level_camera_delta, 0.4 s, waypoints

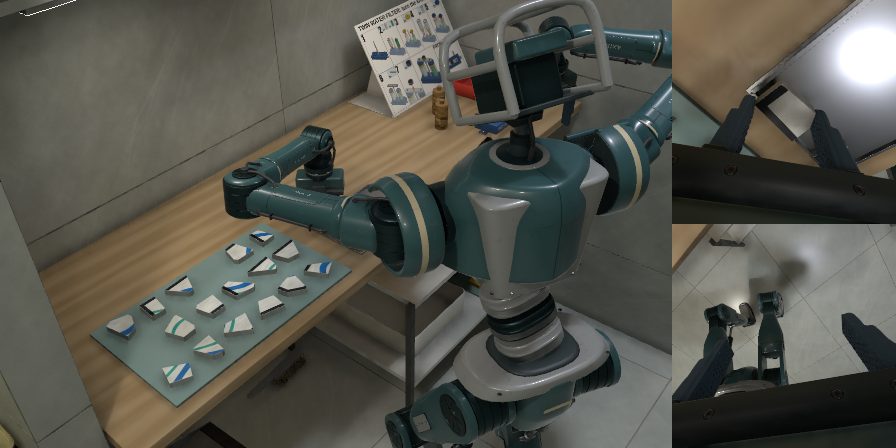R 415 768 1378, 0 100 0, 93 0 37, 110. L -90 991 1388, 0 100 0, 100 0 -6, 56. Base. Camera 1033, -3 59 81, 100 6 0

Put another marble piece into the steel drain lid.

R500500500 L500512500500499500492 B499500500
